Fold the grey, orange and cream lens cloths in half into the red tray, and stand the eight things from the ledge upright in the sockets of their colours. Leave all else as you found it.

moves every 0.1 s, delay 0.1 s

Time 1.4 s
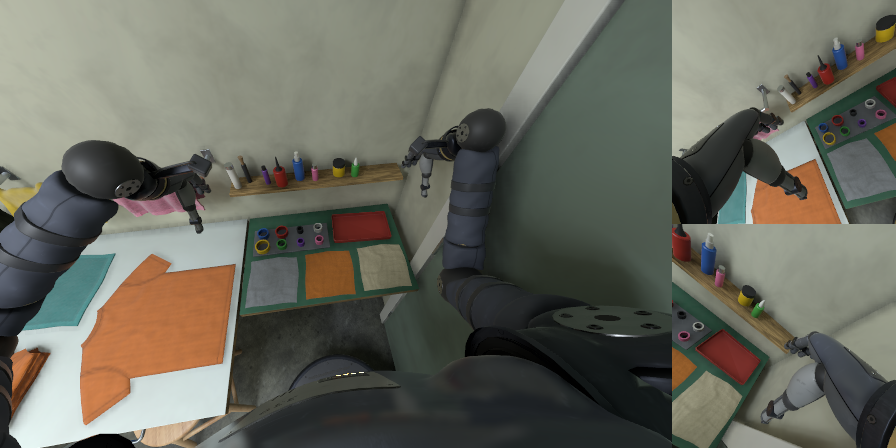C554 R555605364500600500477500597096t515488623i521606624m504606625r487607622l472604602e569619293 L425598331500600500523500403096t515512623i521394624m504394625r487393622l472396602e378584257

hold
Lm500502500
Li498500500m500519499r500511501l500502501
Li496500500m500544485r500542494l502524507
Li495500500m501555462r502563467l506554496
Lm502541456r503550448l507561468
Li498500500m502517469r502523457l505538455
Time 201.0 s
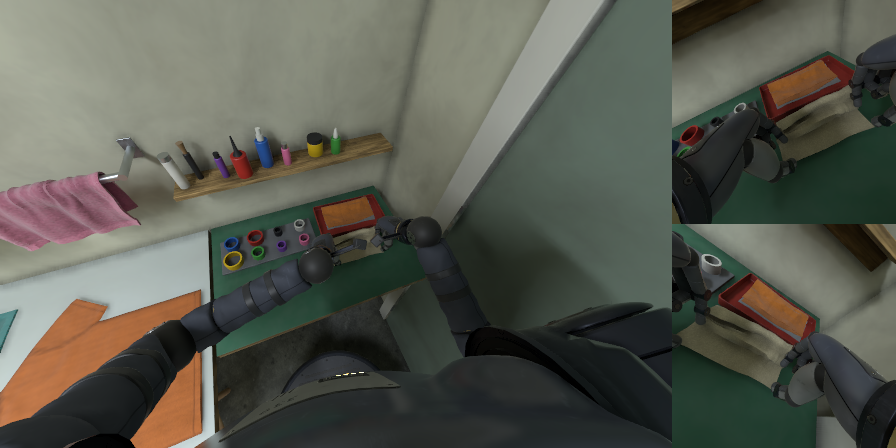C554 R536653342493600498474500597016t515525624i515569625m506544574r490540566l478539559e578631251 L501654330530595508529499404016t515475624i515431626m506456574r490460566l478461560e423619264

R498507499501499501500 L498506502501499501500
R498508499501499501500 L498507501501500500500
R499508499 L498508501
R499508499 L498508501501500500500
R500508500 L499508500
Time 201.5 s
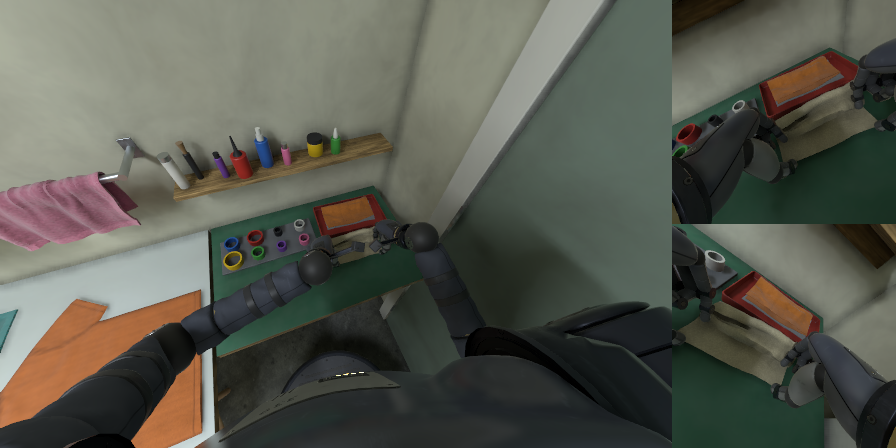C554 R536657342492600500473498596018t515524624i515570625m506544574r490540566l478539559e578631249 L500657331530595509529500404018t515476624i515431626m506456574r490460566l478461560e423620263

R500506500 L499506500
R500504500 L500504500
L500502500
L500501500
hold
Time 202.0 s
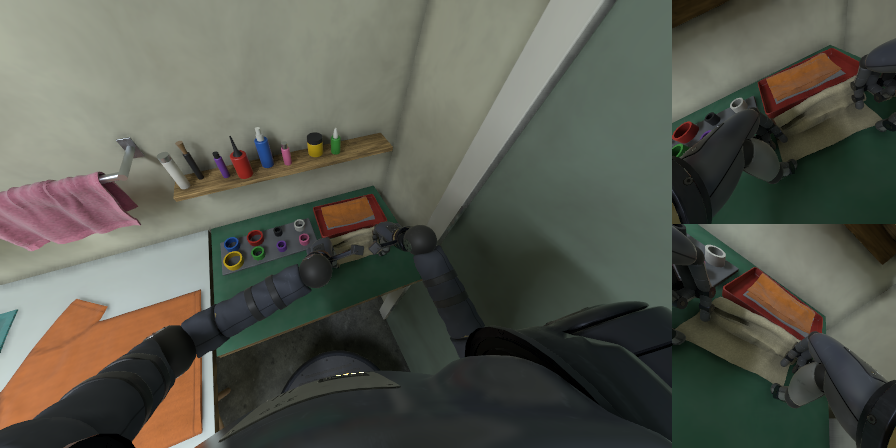C554 R536660342492600500473498596018t515524624i515570625m506544574r490540566l478539559e578631248 L500660331530595510529501404018t515476624i515431626m506456574r490460566l478461560e423621262

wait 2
R500501499 L500501500
R500502500 L501502500
R500502500 L501503500
R499501500 L501503500
R499501500
R500502500
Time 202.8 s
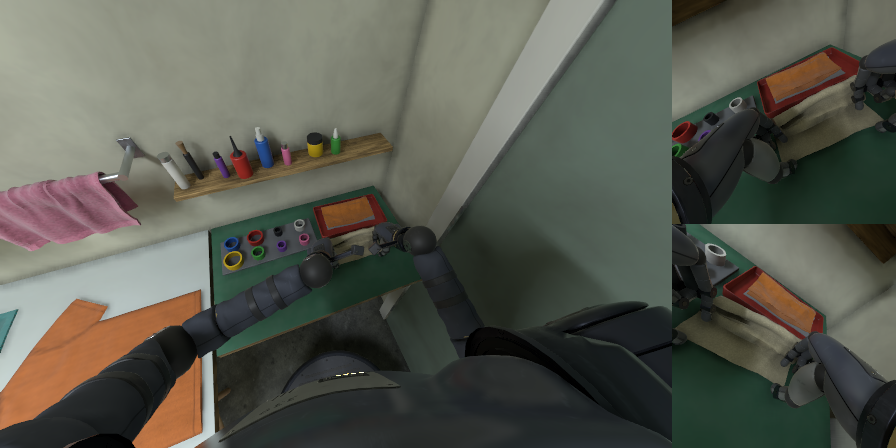C554 R536660342492600500473498596018t515524624i515570625m506544574r490540566l478539559e578631248 L500660331530595510529501404018t515476624i515431626m506456574r490460566l478461560e423621262

hold
R500503500
Lt501500500
Rt501501500 L500503500
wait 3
Ri500499500 L501503501499500500500
R500503501499500499500
R500503501498500499500 L500503501498500499500t501500501
R500504501497500499500
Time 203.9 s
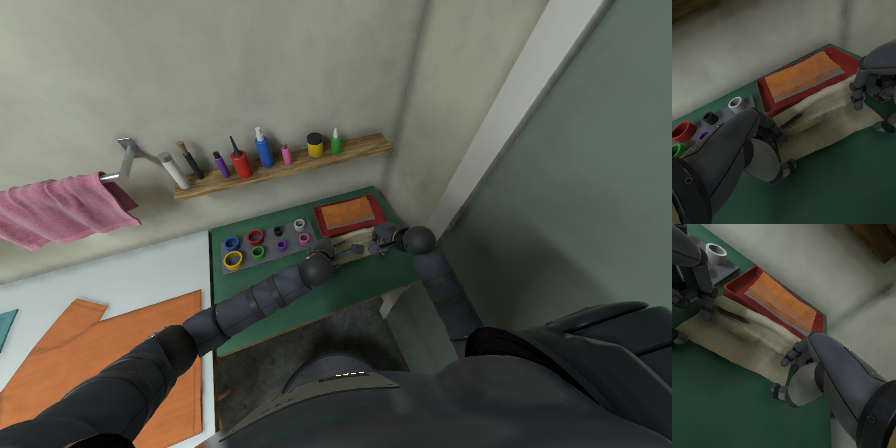C554 R536661342493600499473499596018t515524624i515569625m506544574r490540566l478539559e578631248 L501661332530595509529500404017t515476624i515431625m506456574r490460566l478461560e423621263

Ri499500500 L500504500498500500500i499500500
hold
hold
Ri500501501
Lt500500499
hold
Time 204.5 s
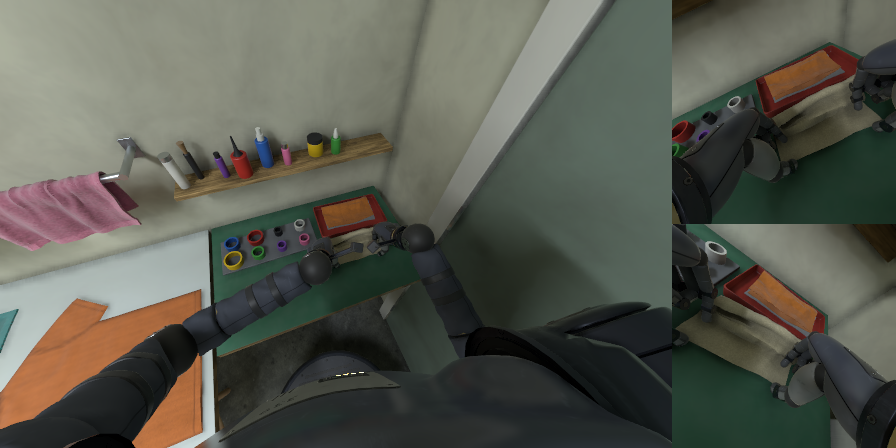C554 R535660342494600498473500596017t515525624i515568625m506544574r490540566l478539559e577631250 L501660332531595507529498404017t515476625i515431625m506456574r490460566l478461560e423621263

hold
Rt499500500i499502500
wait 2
R501504499t500505500i500496500 L500504499t500496500i500505500
R502504498 L501504498
R502503496i500495500 L501504496i500505500
R502504495t500504500i500499500 L502504494t500497501i501506500
R502504495t500504500 L502505494t500497500i501508499
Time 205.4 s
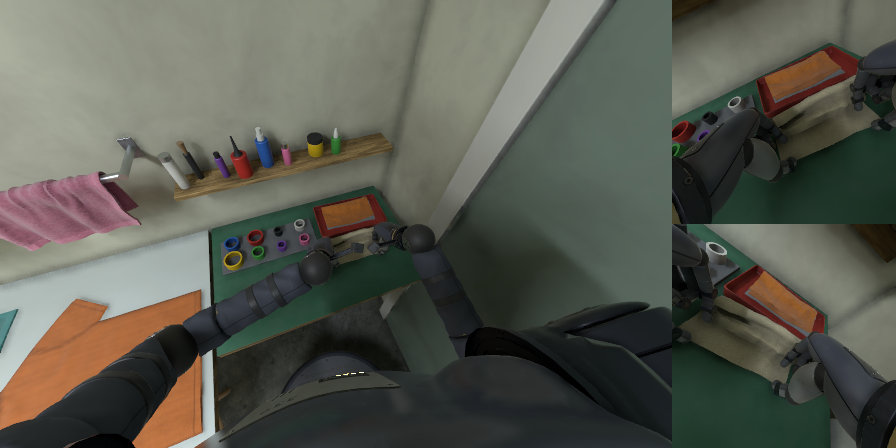C554 R536660342493600498473500596012t515529624i515569626m506544574r490540566l478539559e578631249 L501660331530595508529498404013t515472624i515431626m506456574r490460566l478461560e424621262

R503504495 L502505494t500496500i501510499
R503504495t500504500 L502505493t500495500i501511499
R503504495 L502504494
R502504495t500503500 L502504494t500496500i501511499
R502504496t500503500i501495499 Lt500496500i501511499
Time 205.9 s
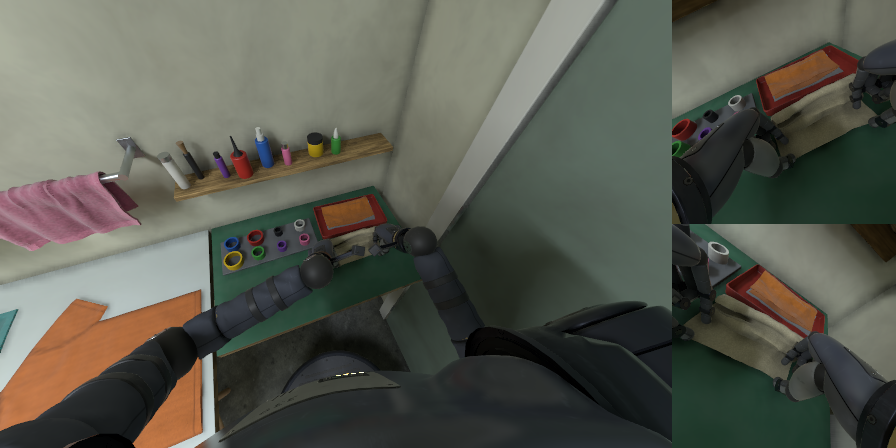C554 R536660340493600498473500596009t515534624i514574626m506544574r490540566l478539559e578631247 L501660330530595508529498404006t516467625i516434627m506456574r490460566l478461560e424621261

R502503496t500503500 L501504496t500496500i501511499
Rt500503500 Lt499496500i501512498
R501503498t499503500i500496499 Lt499495500i501513497
Rt500503500i500497499 Lt499495500i501511497
Rt500503500 Lt500494500i501508498
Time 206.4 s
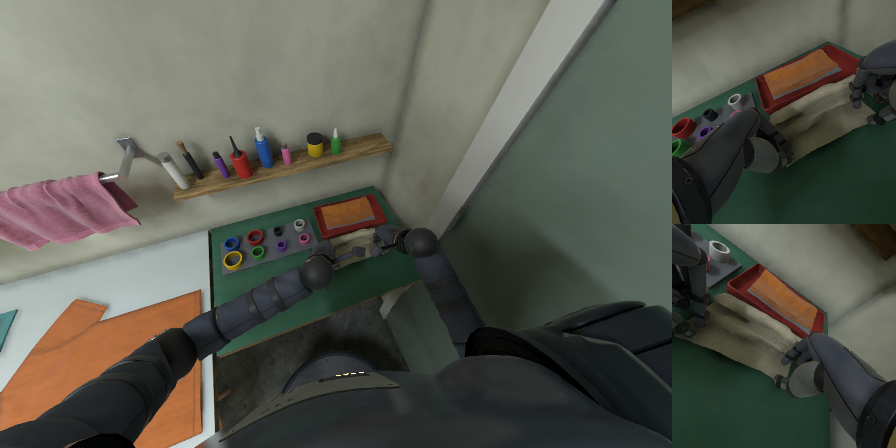C554 R536660339494600498473500596005t515539624i515573626m506544574r490540566l478539559e579631246 L501660329530595507529498404000t515461625i516445626m506456574r490460566l478461560e424621261

Rt500504500i500499500 L500502499t499494500i500501500
R500503499t500505500
Rt500505500i500499500 Lt500491496i502511496m500500499l500500499
Lt501482493i504521492m500500497r500500497l501500497
Lt502475489i505527488
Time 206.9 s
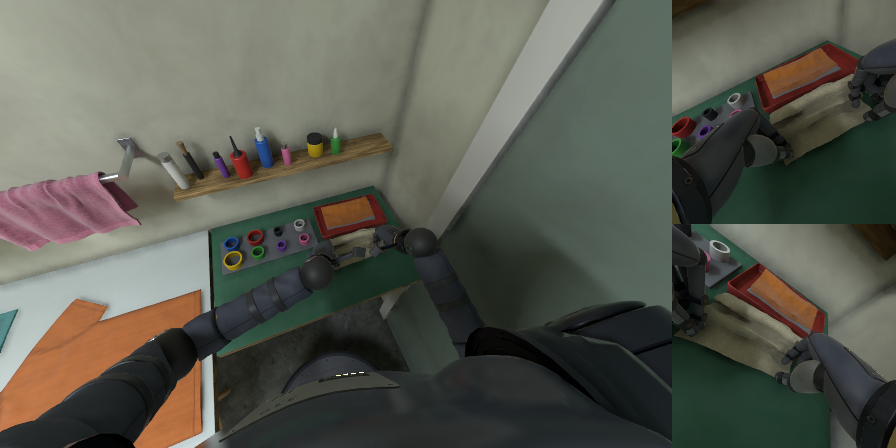C554 R536660339494600498473500596000t515544625i515574626m506544574r490540566l478539559e578631246 L502660328531595507529497404000t515457626i516446626m506456574r490460566l478461560e423621261

Rt500505497i501490498m500500499r500500499l501500499 Lt502475490m500500497r500500497l501499497
Rt501514494i502480496m500500497r500500497l501500497 Lm500500497r500500497l501500497
Rt502520491i503475493 Lm500500497r500500497l500500498
Rt502515494i503482495m500500497r500500497l501500497 Lm500500497r500500497l500500498
Rm500500497r500500497l501500498 Lm500500497r500499497l500500498
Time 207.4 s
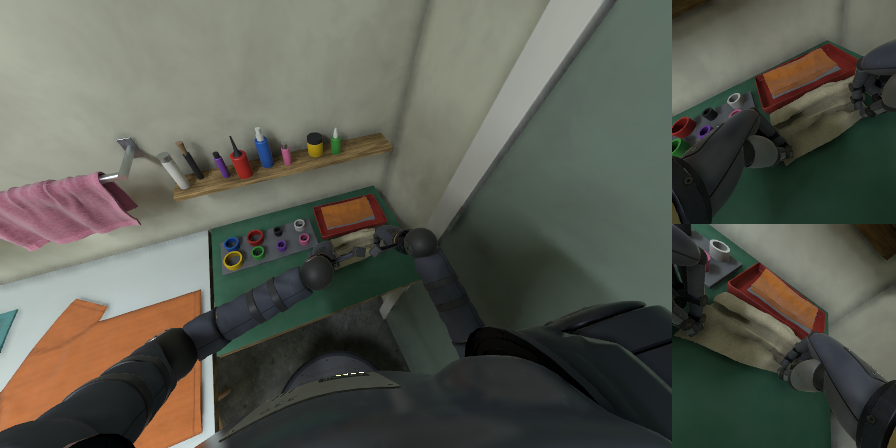C554 R536661339494600497473501596000t515552622i515566624m506544572r490540563l479539557e578631246 L502660328531595507529497404000t515458625i517449625m506456569r490460561l479461555e424621261

Rm500500497l500500498 Lm500500497l500499498
Rm500500497r500500497l500500498 Lm500500497r500499498l500499498
Rm500500497l500500498 Lm500500497r500499498l500499498
Rm500500497r500501497l500501498 Lm500499498
Rm500500497l500501498 Lm500499498r499499499l500499499
